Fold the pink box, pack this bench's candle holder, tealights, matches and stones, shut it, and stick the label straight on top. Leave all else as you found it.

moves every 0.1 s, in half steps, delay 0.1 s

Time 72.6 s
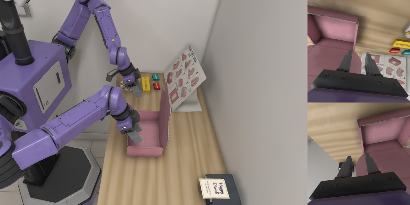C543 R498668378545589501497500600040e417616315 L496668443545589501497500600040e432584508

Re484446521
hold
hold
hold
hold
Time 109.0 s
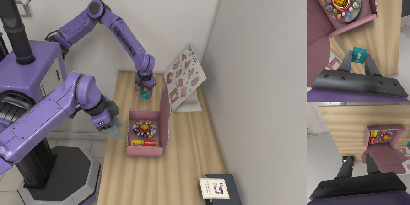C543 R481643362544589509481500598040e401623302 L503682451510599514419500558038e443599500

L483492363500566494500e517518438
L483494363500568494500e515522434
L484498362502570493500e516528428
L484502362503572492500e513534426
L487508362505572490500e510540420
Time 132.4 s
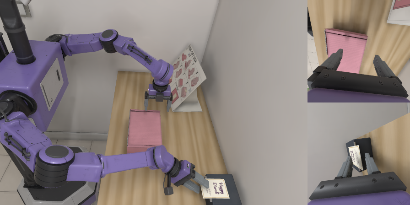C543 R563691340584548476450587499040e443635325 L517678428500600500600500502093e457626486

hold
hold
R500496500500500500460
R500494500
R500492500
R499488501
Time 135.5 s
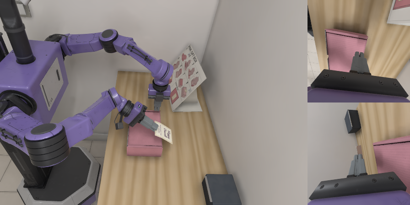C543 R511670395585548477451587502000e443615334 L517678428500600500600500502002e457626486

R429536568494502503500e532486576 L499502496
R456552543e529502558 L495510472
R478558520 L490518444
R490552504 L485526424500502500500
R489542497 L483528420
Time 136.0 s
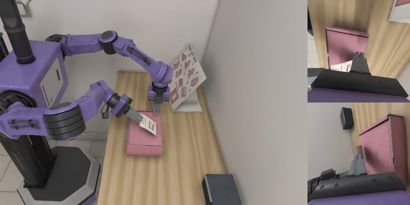C543 R500678407584548474450587499000e448615346 L516680422500600500600500502002e456628479

R485536498 L485530424
R483534502 L487534433
R486536502e512520510 L491540449
R490534501 L496546469
R494526500 L498546486
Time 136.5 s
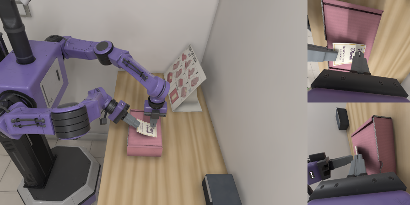C543 R497687407584548474450587499000e451618349 L513687407500600500600500501002e453634466

L499540496
L500524500
R500498500
hold
hold
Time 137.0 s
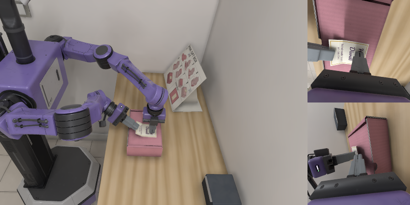C543 R496689407584548474450587499000e451619349 L513693406500600500600500501002e453635465

R500494500500500500513
R496488501
R470482503
R443480503500498503500
R425476498500496511500e482468492
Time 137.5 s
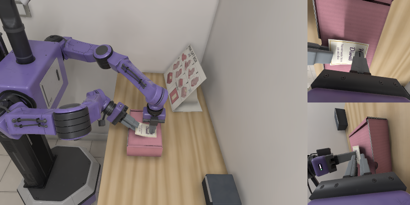C543 R493687407584548475450587500013e450616350 L513693406500600500600500501002e453635465

R426474484498496521500e473474465 L499508501
R448476461499494534500e459492418 L487496501
R471480439498492542500e444512380 L473486500e511482536
R492482423501490548500e429534358 L457492501
R499484414505490547500e415548361 L452504501
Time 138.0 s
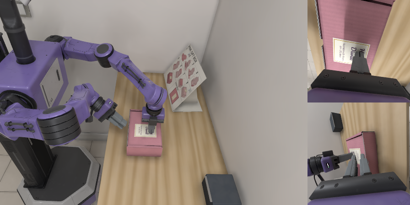C543 R481682400573565478433574496013e441615331 L510692406500600500600500501002e455633470

R507486407511490544500e402560367 L463516501
R511488400518490540500 L482516501
R516488393527490535500 L496510501
R514490394530492530500 L494506500
R510492425522494518500 L484496501
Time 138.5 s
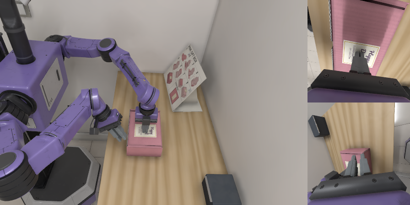C543 R483679378550586493413550497013e416630305 L505693406501600500600499501002e456631475

R504496463 L470486500
L459492503
R500498503500500500500 L455504504
L465516500
L483518499
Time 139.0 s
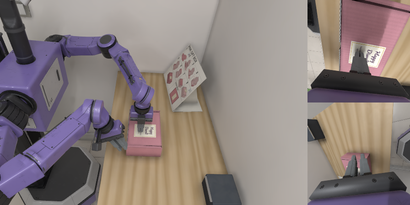C543 R484678371545589501411545499013e411633302 L497693407501600500600499501002e456628479

hold
L499504499
L499478499
L499452499
L499450499e496482501
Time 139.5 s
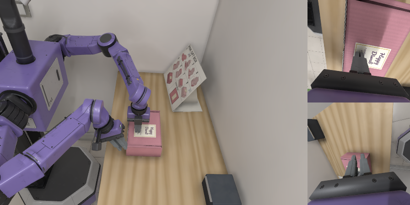C543 R484678371545589501411545499013e411633302 L496692406500600500600500501002e455626479

L497470500
hold
hold
hold
R500462500500500500540 L501482537500500500540
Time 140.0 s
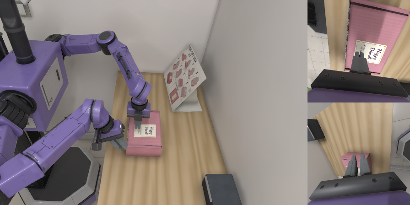C543 R484678371545589501411545499013e411632302 L496687406500600500600500501002e455625479

R500428500500500500540 L500464574500500500540
R501430501500500500540 L503448603500500500540e497464600
R501462504499500501521 L500446609500500500528e492468600
L501446608e486472597
L501448605e479472593
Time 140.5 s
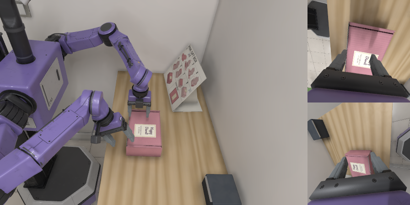C543 R484668372545589500411545499070e411629303 L496678423501600500600499501070e454618498

L501448605e475476588
L500450600e474482581
L500464574e479486554
hold
hold
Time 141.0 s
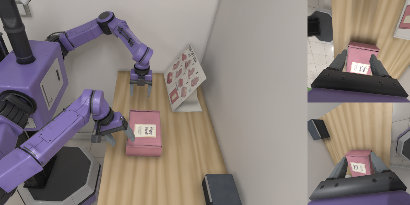C543 R484668372545590500410545499070e411629303 L496668444501600500600499501070e449614514

hold
R499500499
hold
hold
hold
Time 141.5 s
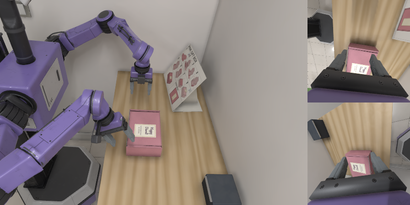C543 R484668371545590500410545499070e411629303 L497668444500600500600500501070e449614513

hold
hold
hold
hold
hold
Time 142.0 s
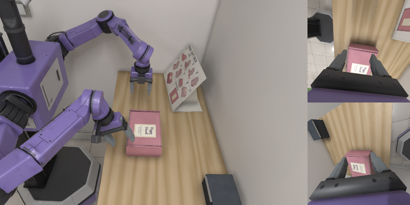C543 R484668371545590500410545499070e411629303 L497668444500600500600500501070e449614513

hold
hold
hold
hold
hold
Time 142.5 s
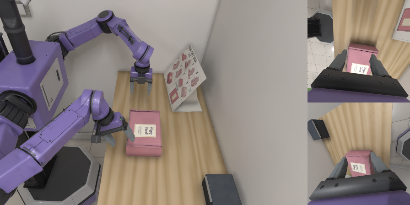C543 R484668371545590500410545499070e411629303 L497668444500600500600500501070e449614513

done
